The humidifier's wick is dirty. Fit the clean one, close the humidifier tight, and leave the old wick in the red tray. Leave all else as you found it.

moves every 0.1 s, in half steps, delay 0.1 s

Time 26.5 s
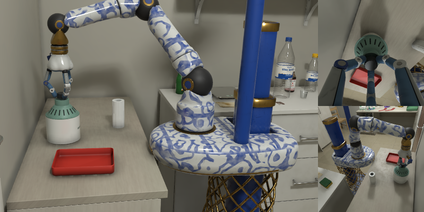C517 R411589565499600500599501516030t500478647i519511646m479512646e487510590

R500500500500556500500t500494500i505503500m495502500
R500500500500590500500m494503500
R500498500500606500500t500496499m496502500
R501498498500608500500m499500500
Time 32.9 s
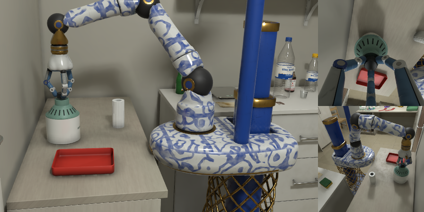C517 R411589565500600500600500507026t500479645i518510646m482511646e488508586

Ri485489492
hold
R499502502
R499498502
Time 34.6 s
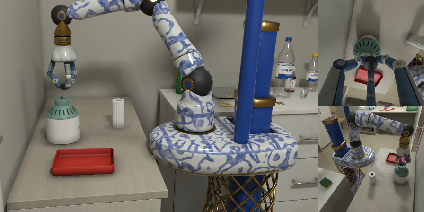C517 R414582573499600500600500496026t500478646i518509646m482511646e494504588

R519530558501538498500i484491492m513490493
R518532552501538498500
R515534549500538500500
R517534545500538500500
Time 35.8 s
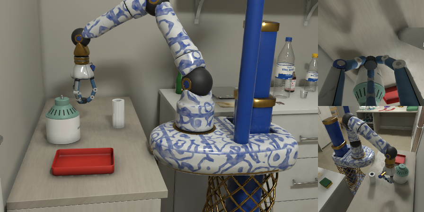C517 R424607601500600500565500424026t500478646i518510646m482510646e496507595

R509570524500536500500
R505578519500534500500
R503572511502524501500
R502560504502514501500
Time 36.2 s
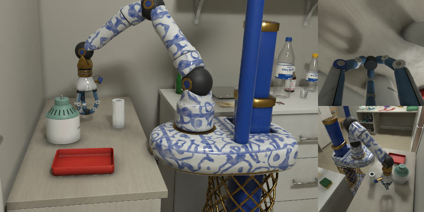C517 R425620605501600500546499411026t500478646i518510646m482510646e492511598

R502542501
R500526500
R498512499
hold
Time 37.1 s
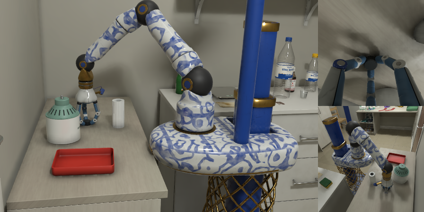C517 R425630606500600500541500409027t500478646i518510646m481510646e488515599

Rt500499500i501501500m499501500
Rt500498500i502501500m498501500
R500498500t500494500i506504500m494503500
R500492500t500488500i511506500m490506500
R500472500501500503500t500484500i514508500m486508500
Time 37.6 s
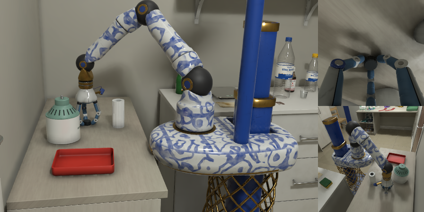C517 R425630606500600500541500409038t500472646i523513646m477513646e488515599

R501452498501498505500i512507500m488507500
R503436495507496516500
R501428494511494525500
R500430488514492531500
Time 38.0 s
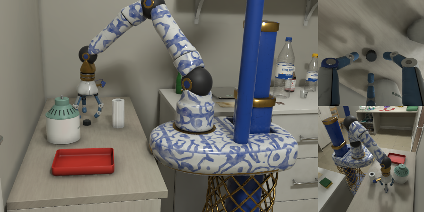C517 R425620605492600504542507410068t500458646i536520646m464520646e493509596

R499436486514492531500
R498442480514492531500
R495444476514492531500
R494442471514490531500
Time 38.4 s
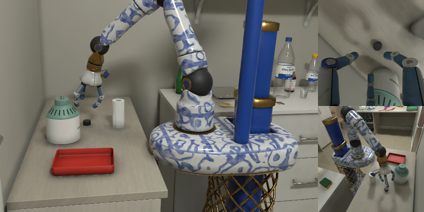C517 R424606602469594512544526414069t500458646i537521646m463521646e506498586

R491440464510488529500
R486434452508486521500
R482432445504484509500
R477438440496484491500
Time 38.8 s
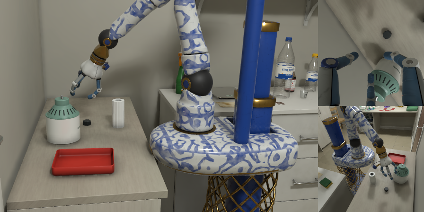C517 R421593594451586516545540420069t500458646i537521646m463521646e516491573

R476448442491486476500
R475458444491488469500e469512533
R478466447490490466500e452520541
R478474450491490464500
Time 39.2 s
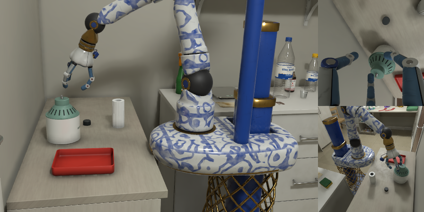C517 R417582581464593508558528424069t500458646i537521646m463521646e516491574

R476480446491490464500
R475490444493492465500
R477500445496494467500
R482514457497494473500
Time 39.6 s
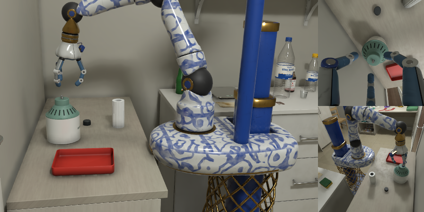C517 R413579570488599501567509427069t500458646i537521646m463521646e502498580

R489524472499496483500
R494518487499498490500
R499506495
R500500500500500500500
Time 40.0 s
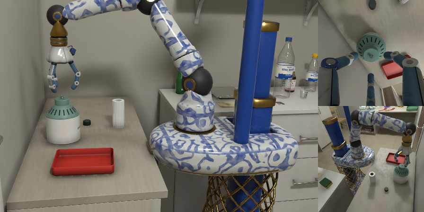C517 R411582564501600500570500428069t500458646i537521646m463521646e490504581

hold
hold
hold
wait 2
R500516500i499500500m501500500
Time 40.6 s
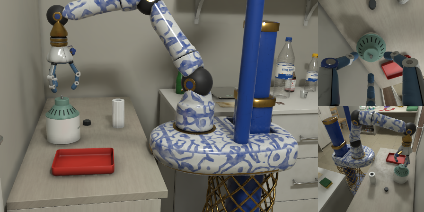C517 R411582564500600500570500428069t500458646i537521646m463521646e490504581

R500534500t500504500i494497500m506497500
R500546500t500502500i498499500m502500500
R500548500t500503500i497498500m503498500
R501544498t500508499i491495498m509495498
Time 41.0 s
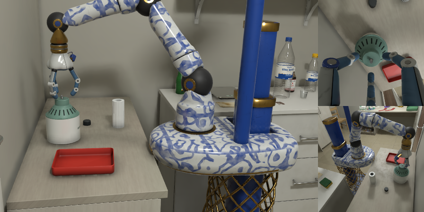C517 R411589565500600500570500428063t500460646i534520646m466520646e489506582

R500534500t500502500i498499500m502499500
R500518500t500498501i502501501m498501501
Rt500496501
hold
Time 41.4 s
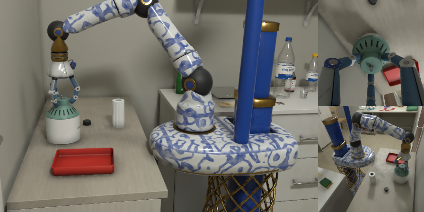C517 R411595564500600500570500428058t500462647i532518647m468518646e487507583

hold
Rt500503500i497498500m503498500
Rt500505500i495497500m505497500
Rt500506500
Rt500506500i495497500m505497500
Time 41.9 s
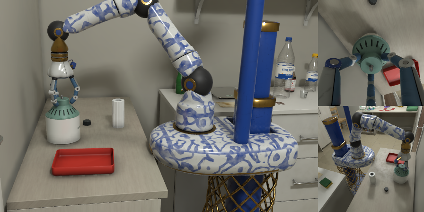C517 R411595564500600500570500428052t500466647i529517647m471517647e487507583

Rt500506500i495497500m505497500
Rt500502499i498499499m502499499
Rt500507497i490494496m509495496
Rt500513495i482490493m517490493
Rt500517494i478487490m521488491
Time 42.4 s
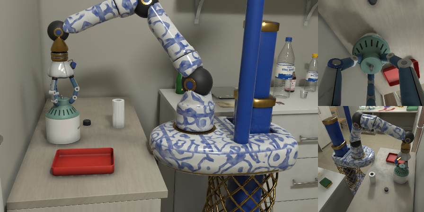C517 R411595564500600500570500428047t500469646i528516647m472516646e487507583

hold
Ri480488491m521489491
hold
hold
R500480500
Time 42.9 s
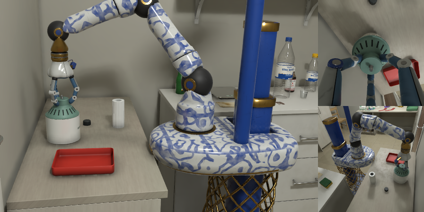C517 R411595564500600500570500428046t500469646i527516646m473515646e487507583

R500458500
R502438501
R503424499
R503408499
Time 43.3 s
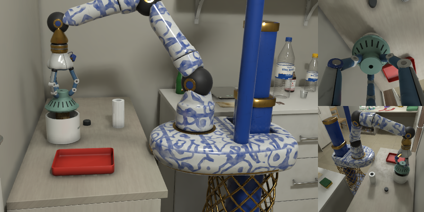C517 R411586565500600500570500428046t500469646i527516646m473515646e489505582

R507404500500502500500
R529422506
R555452509500504500500
R580490515500506500500
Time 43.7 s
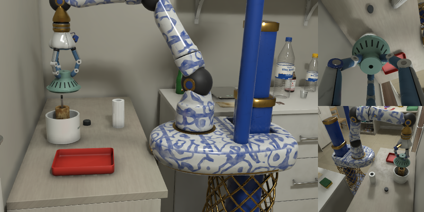C517 R415569565499600500569501427046t500469646i527516646m473515646e495501579

R592524517501506498500
R591550519499506497500
R583566517499508497500
R574578516499508497500
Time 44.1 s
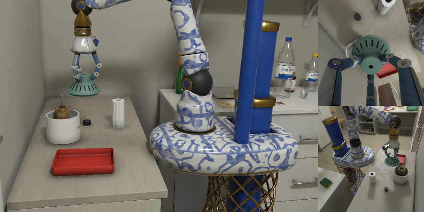C517 R433575569499600500565501424046t500469646i527516646m473515646e511492573

R566586514500508500500
R554594511500508500500
R543598509500508500500
R531602507501506498500e473512538
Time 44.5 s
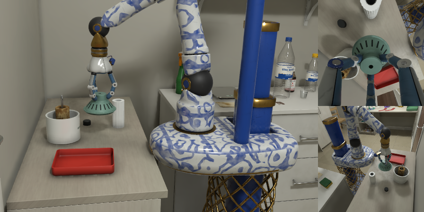C517 R446594571499600500561500420046t500469646i527516646m473515646e518490569

R523600504500506500500i480487491m522490491
R512586503500504500500
R504568500
R500544500
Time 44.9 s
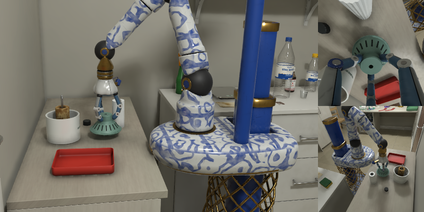C517 R451615572500600500558500418046t500469646i527515646m473515646e508495579

R500528500
R500512500
hold
hold
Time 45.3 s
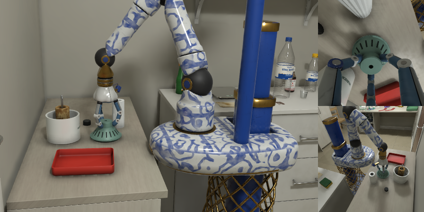C517 R451619572500600500558500418046t500469646i527515646m473515646e506496580

R500500500
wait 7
Rt500515495i481488492m520490492
Rt500507498i490494497m510495497
Rt500499500i500500501m500500501
Ri501500500m499500500
Rt500499500i501501500m499501500
Rt500498499i501501499m499501499
Rt500497500i502501500m498502500
R500498500t500492500i507504500m493504500
R500492500i506504500
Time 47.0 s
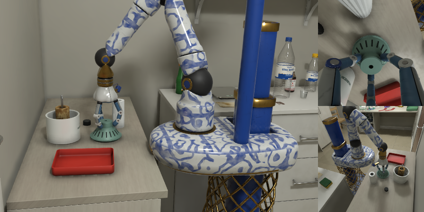C517 R451619572500600500558500418054t500465646i530517647m470517646e506496580

R500472500m496502500
R498452499501498503500
R490440497502498515500
R482440494504498528500
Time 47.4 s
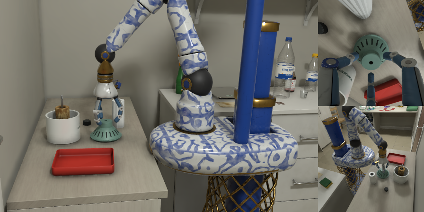C517 R450613572499600500558501419066t500459646i535520647m465520647e510494578

R476446493506496534500
R472456493505496535500
R469462493505496535500
R466464494505496535500
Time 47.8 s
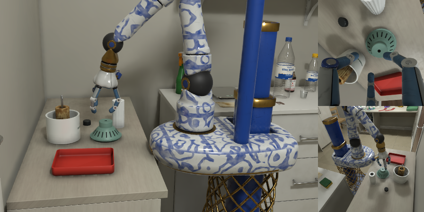C517 R445602571477597503558517420066t500459646i536521647m465520647e522489565

R460460493505496535500
R452456490503496530500
R442452489500494512500
R434450486498494492500
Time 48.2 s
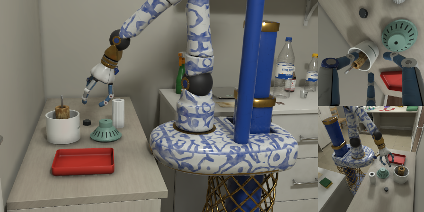C517 R436593569454589505554533423066t500459646i536521647m465520647e529488555

R437458488497494477500
R445464491498496468500
R450472494497498466500e415530589
R450478494498498464500
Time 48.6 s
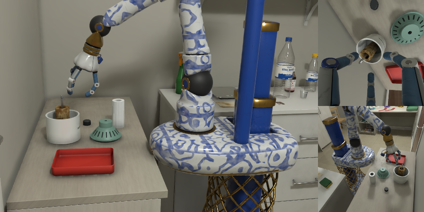C517 R423583566470595502562521425066t500459646i536521647m465520647e514492573

R450484494497498466500
R451492492498498468500
R462504494499498474500
R475516495500498481500
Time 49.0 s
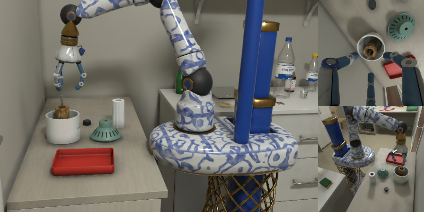C517 R414581565491600500566506425066t500459646i536521647m465520647e498500581

R490514497
hold
R500500500500500500500
R500500500
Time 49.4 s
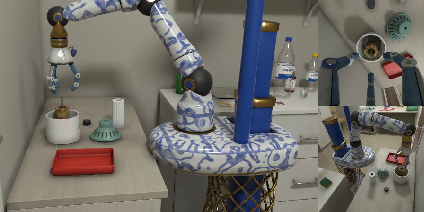C517 R411583564499600500567500426066t500459646i536521647m465520647e490505582

R500500500
hold
hold
hold
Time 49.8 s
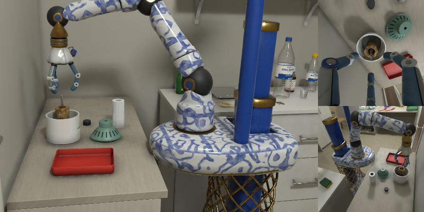C517 R411583564500600500567500426066t500459646i536521647m465520647e490505582

hold
R500526500t500501500i498499500m502499500
R500554500t500506499i492495498m508496498
R500574500t500501500i498499500m502499500
R500580500t500506499i492495498m507496498
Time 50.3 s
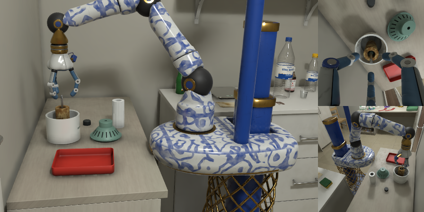C517 R411591564500600500567500426057t500462646i531518646m469518646e488506583

R500570500t500499501i503502501m497502501
R500552500i503502501
R501528498
hold
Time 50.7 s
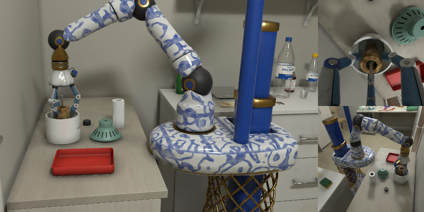C517 R411604564500600500567500426060t500462647i532519647m468519646e484510585

R502500501
hold
Rt500503500i497498500m502498500
Rt500505500i495497500m504497500
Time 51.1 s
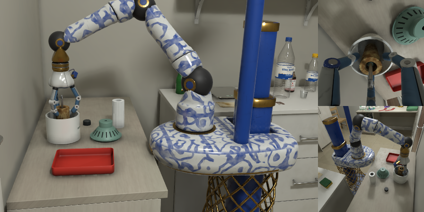C517 R411604564500600500567500426061t500462647i533519647m467519647e484510585

Rt500505500
Rt500505500i495497500m504498500
Rt500505500i495497500m504498500
Rt500505500i495497500m504498500
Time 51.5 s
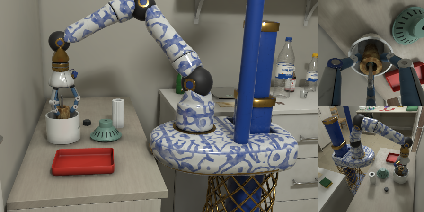C517 R411604564500600500567500426049t500468647i528516647m471516647e484510585

Rt500501500i499499500m501500500
Rt500507497i491495496m508495497
Rt500513495i483490492m516491493
Rt500517493i479487489m521488490
Rt500516494i480488491m521488491
hold
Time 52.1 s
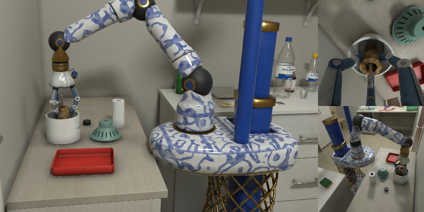C517 R411604564500600500567500426044t500470646i525515646m473515646e484510585

hold
R500476500i480489491
R500448500
R500420500
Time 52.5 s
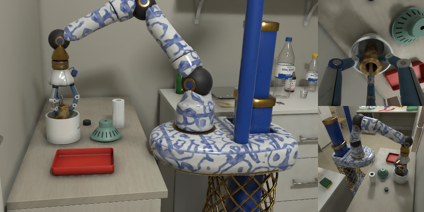C517 R411601564499600500567500426044t500471646i525514646m473515646e485509585

R500402500
R502390501
R503388499
R501388498
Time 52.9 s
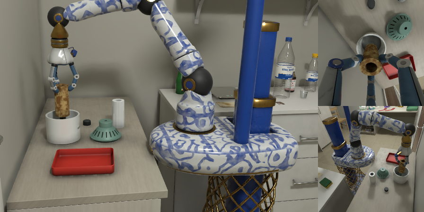C517 R411580564499600500567501426044t500471646i525514646m473515646e490504582

R501394498
R505416491501498503500e511492493
R512444479500496507500e526484492
R524474459500492519500
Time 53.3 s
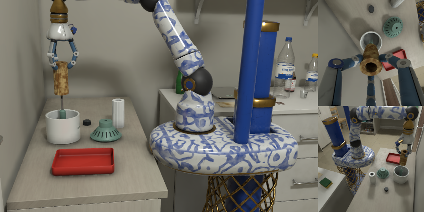C517 R412561563497600500568502426044t500471646i525514646m473515646e493502579

R537496438500488528500
R546512430498486531500
R546522430497484533500
R545530429497480533500
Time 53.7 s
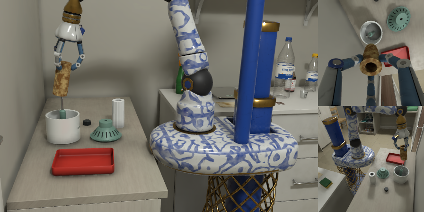C517 R420561549475597498573517434044t500471646i525514646m474515646e515491568

R548536424496478530500i480490491m519488491
R549542422497476521500
R547548421499474509500
R543550423503476490500
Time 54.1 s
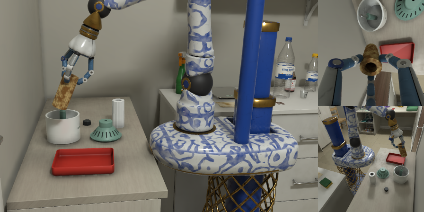C517 R429568534461592492578528444044t500471646i525515646m473515646e530488552

R539550426505476475500
R534546434507478469500
R527546442509482468500
R526556444514484469500
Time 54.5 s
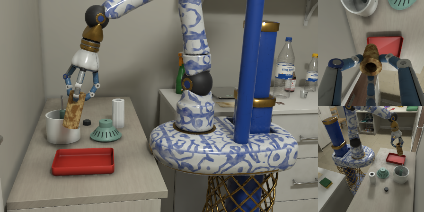C517 R438579520478597491590517459044t500471646i525515646m473515646e521489560

R523566449514484469500
R517562464510488476500
R510548480506494485500
R505526491504496493500
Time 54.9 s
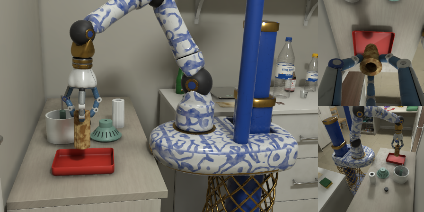C517 R442592511498600499595502469044t500471646i525515646m473515646e497497566

hold
hold
hold
hold
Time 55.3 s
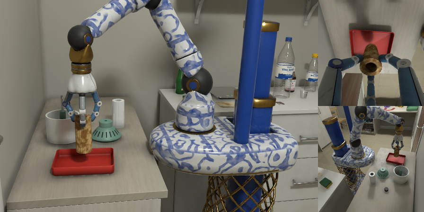C517 R443594510500600500596500470044t500471646i525515646m473515646e493499565

hold
R500522500
R500542500
R500550500
R500546500
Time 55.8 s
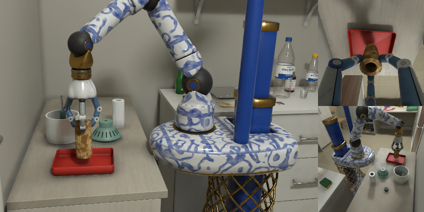C517 R443600510500600500596500470044t500471646i525515646m473515646e491500565

R500534500
R500524500
hold
hold
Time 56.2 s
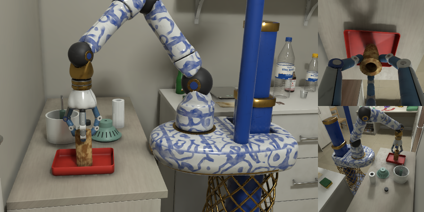C517 R443606510500600500596500470044t500471646i525515646m473515646e487503565

hold
Rt500512496i485492494m515492494
Rt500504499i495497499m505497499
R500500500500498500500t500499500i501500500m499500500
Rt500499500i501501500m499500500
Rt500498500i501501500m499500500
R500498500t500498500i501501500m499501500
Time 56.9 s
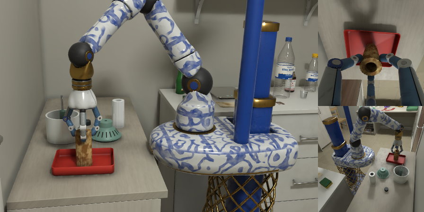C517 R443606510500600500596500471048t500468646i527516646m471516646e487503565

Rt500494500i505503500m495503500
R500492500t500492500i508505500m492505500
R500472500m495503500
R500452504500502500500i504502500
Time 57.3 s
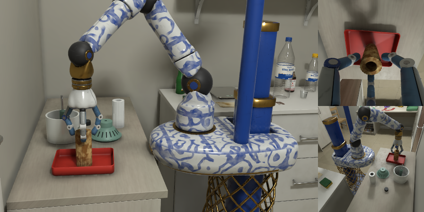C517 R443604510500600500596500471064t500460646i534520646m465520646e489502565

R506448522499508502500
R508454545497514505500t500499500
R515460572494522510500
R519470590493528512500
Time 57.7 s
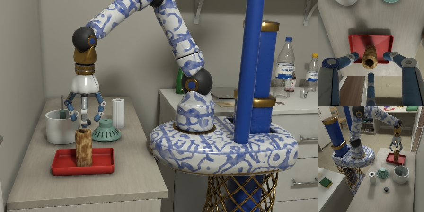C517 R444595516497600498593503464065t500459646i535520646m465520646e497497567

R522478597495534513500
R519484593496536511500
R518488587497536510500
R517490585497536510500
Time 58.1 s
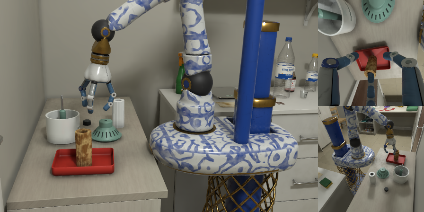C517 R448590538485599496579509440066t500459646i535520646m465520646e527488555

R517490582497536510500e554506416
R517490582499538506500
R515492581499538502500
R515494581498538499500
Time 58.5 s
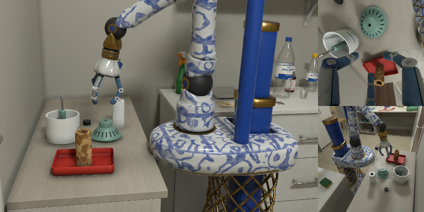C517 R451588554479598498562512422066t500459646i535520646m465520646e535489544

R517496582500538496500
R515498581501538491500e482498510
R514498583499538490500
R513500587498536487500
